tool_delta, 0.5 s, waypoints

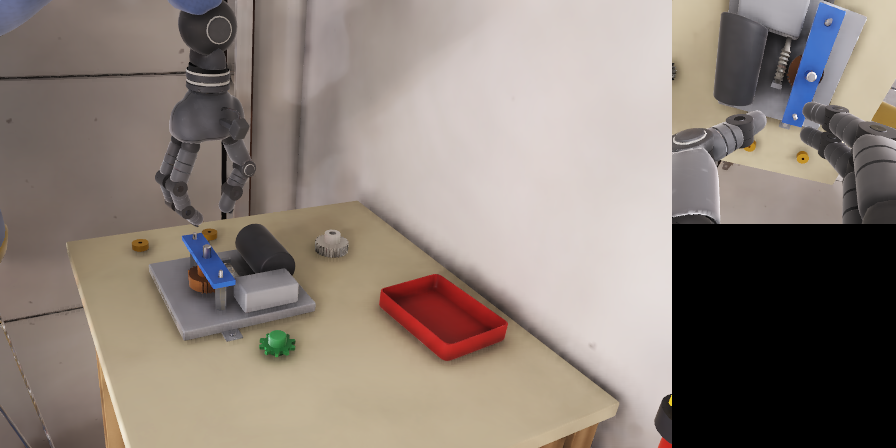R -163 394 866, -1 100 1, -76 0 -65, 39, tips 0 -31 176, 15 30 178, -15 30 178. Camera 1371, 3 43 90, 100 -8 0

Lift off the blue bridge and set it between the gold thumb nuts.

R548529506499501524499t500501500i500500500m500500500
